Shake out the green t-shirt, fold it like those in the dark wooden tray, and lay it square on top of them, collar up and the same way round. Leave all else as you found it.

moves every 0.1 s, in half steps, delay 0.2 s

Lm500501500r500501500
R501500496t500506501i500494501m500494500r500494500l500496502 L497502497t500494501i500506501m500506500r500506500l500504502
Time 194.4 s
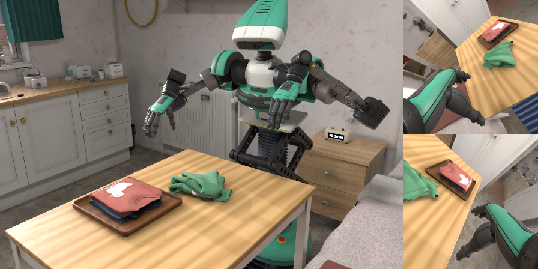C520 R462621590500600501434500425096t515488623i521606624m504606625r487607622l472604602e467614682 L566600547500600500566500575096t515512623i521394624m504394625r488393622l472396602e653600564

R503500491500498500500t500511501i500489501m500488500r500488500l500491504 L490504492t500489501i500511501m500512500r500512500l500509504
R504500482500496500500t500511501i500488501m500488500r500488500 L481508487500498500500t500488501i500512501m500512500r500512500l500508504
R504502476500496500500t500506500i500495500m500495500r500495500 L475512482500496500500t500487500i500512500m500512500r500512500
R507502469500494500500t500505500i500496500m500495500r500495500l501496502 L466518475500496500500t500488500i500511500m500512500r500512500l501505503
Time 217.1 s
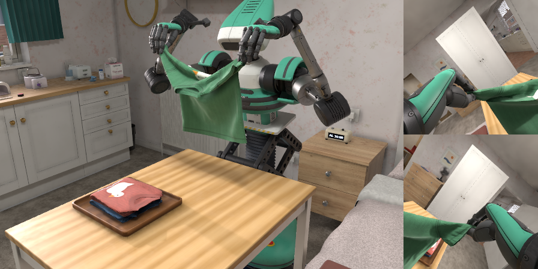C520 R463543576469582452456443431000t515542624i521552626m506548624r488547622l472549609e450583653 L528543519457582462562557554000t513460625i522450626m506448626r488453622l472451609e608590546

B511494500
B503496500
B500491503
B499480507
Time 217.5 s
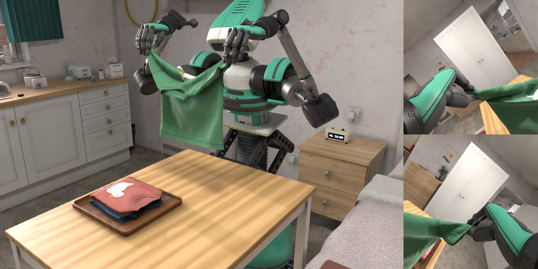C520 R454543572469582452455443431000t515542624i521552626m506548624r488547622l472549609e441583649 L519543515457582463562557554000t513460625i522450626m506448626r488453622l472451609e599590542

B500469511
R487502506 B500459513
B501450516
B501443519
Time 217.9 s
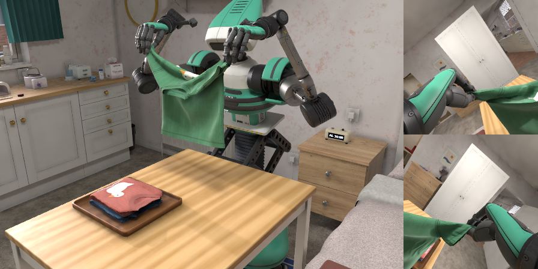C520 R452542575469582451457443430000t515542624i521552626m506548624r488547622l472549609e436583652 L518543519457582462560558555000t513460625i522450626m506448626r488453622l472451609e596590548

B501438521
B501435522
B501433523
B501433523
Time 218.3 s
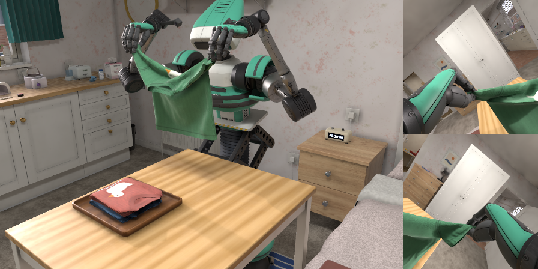C520 R439542584472582450460443428000t515542624i521552626m506548624r488547622l472549609e420583660 L507543532459582460558558558000t513460625i522450626m506448626r488453622l472451609e585590564

B501434522
B501437521
B501443519
B501450517
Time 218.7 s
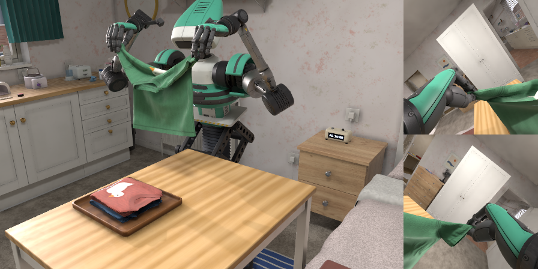C520 R422542595475582448465443426000t515542624i521552626m506548624r488547622l472549609e399583669 L494542547462582457554558561000t513460625i522449626m506448626r488453622l472451609e570590584

L505500498 B500459514
B500468511
B500478507
B500489504
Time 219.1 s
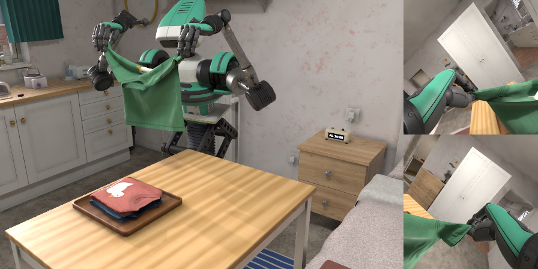C520 R409542602478582447469443424000t515542624i521552626m506548624r488547622l472549609e383583674 L483542558464582455551557564000t513460625i522449626m506448626r488453622l472451609e558590598

B501496504
B502496508
B505491516
B507486524
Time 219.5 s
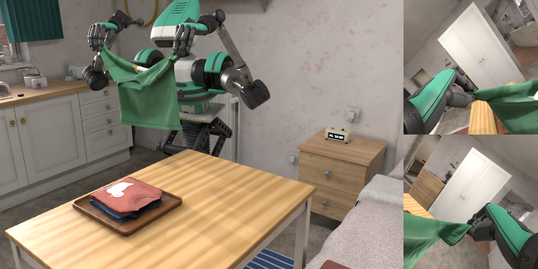C520 R406542603479582446470443424000t515542624i521552626m506548624r488547622l472549609e378583676 L481542561465582454550557565000t513460625i522449626m506448626r488453622l472451609e554590602

B510481532
B513477540
B515473547
B517470554
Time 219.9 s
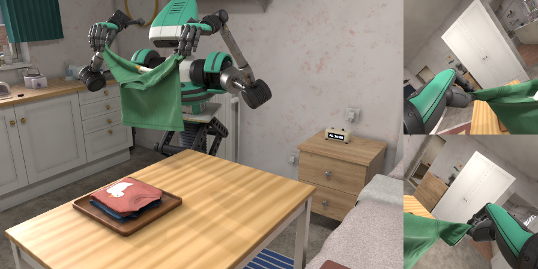C520 R408542598482582445475443422000t515542624i521552626m506548624r488547622l472549609e375583669 L485542560468582452546558568000t513460625i522449626m506448626r488453622l472451609e555590606

B519467560
B522464566
B523461571
B525458575
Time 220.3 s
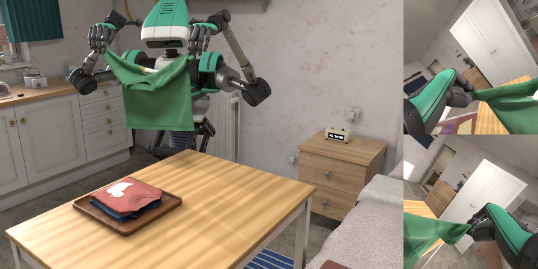C520 R412542587491582443487443419000t514542624i521552626m506546623r488547622l472549609e369583651 L494542561475582448535558574000t513460625i522449626m506448626r488453622l472451609e557590617

B527456579
B528455583
B529454586
B529453587
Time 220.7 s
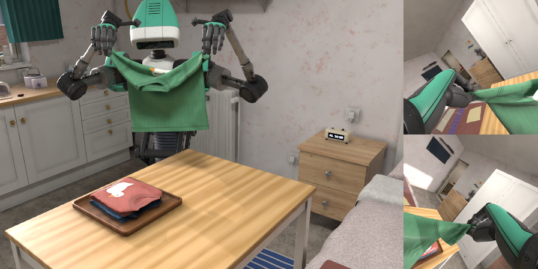C520 R421542572503582443504442418000t514542624i521552626m506546623r488547622l472549609e365583626 L507542564487582444518558580000t513460625i522449626m506448626r488453622l472451609e556590632

B530452588
B529452588
B530452588
B529452587
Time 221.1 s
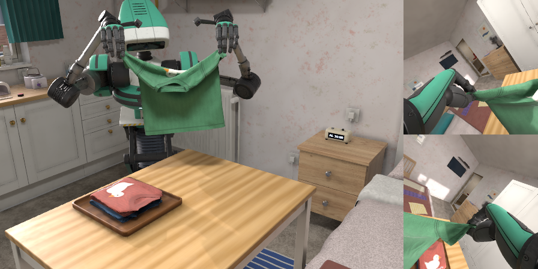C520 R435542557517582445524443422000t514542624i521551626m506546623r488547622l472549609e368583596 L520542571501582442498558582000t513460625i522449626m506447626r488453622l472451609e551590649

B529453585
B527455582
B526457579
Ri497474487 B525459575
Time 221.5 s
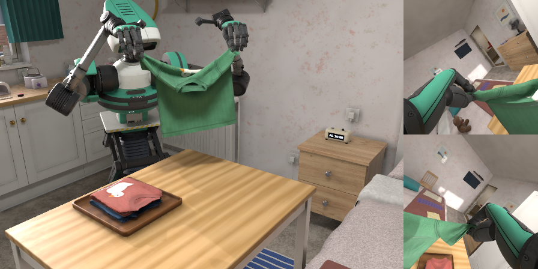C520 R452542547530582451543443430000t514542624i521551626m506546623r488547622l472549609e377583568 L531542581515582445478558579000t513460625i522449626m506447626r488453622l472451609e542590665

B523462570
B521465565
B519467559
B517470553
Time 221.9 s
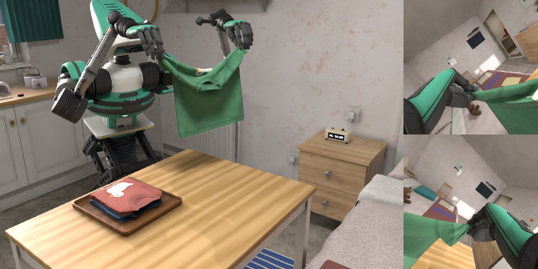C520 R469542541540582459557443441000t514542624i522551626m506546623r488547622l472549609e392583545 L539542592527582449461558572000t513460625i522449626m506447626r488453622l472451609e531590676

B514474546
B512479539
B510483531
B507487523
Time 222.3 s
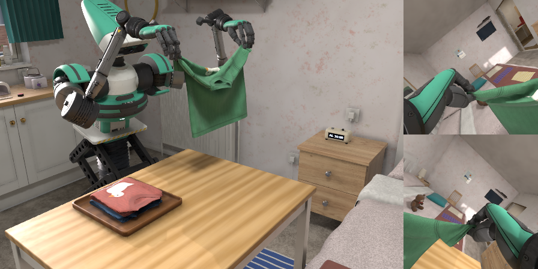C520 R482542540546582466566443451000t514542624i522550626m506546623r488547622l472549609e405583532 L543542600535582454451557565000t513460624i522449626m506447626r488453622l472451609e522590682

B504491515
hold
hold
hold
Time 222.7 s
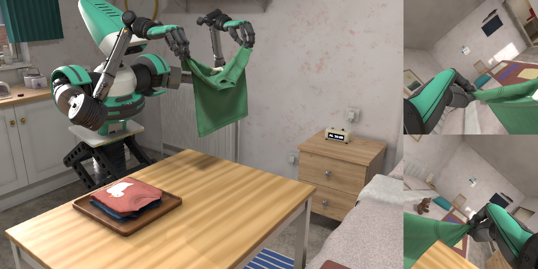C520 R488543540548582469569443456000t514542624i522550626m506546623r488547622l472549609e411583526 L545543605538582457446557562000t513460624i522449626m506447626r488453622l472451609e518590685

hold
hold
hold
hold
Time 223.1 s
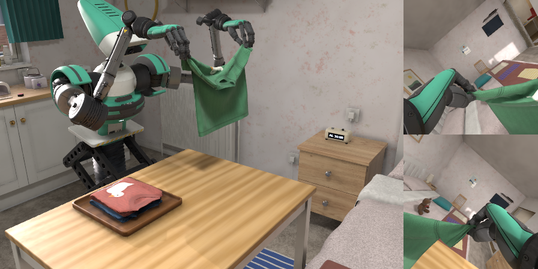C520 R488542540548582469569443456000t514542624i522550626m506546623r488547622l472549609e411583526 L545542605538582457446558561000t513460624i522449626m506447626r488453622l472451609e518590685

hold
hold
hold
hold
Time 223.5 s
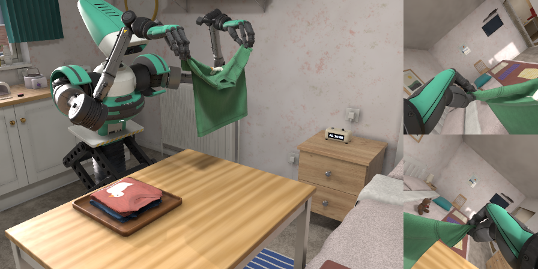C520 R488542540548582469569443456000t514542624i522550626m506546623r488547622l472549609e411583526 L545542605538582457446557561000t513460624i522449626m506447626r488453622l472451609e518590685

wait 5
R502500494 L502500494
R505500487499500497500 L505504487498500499500
R507502475 L508506477497498497500
R510504467497502497500 L510508472497498497500
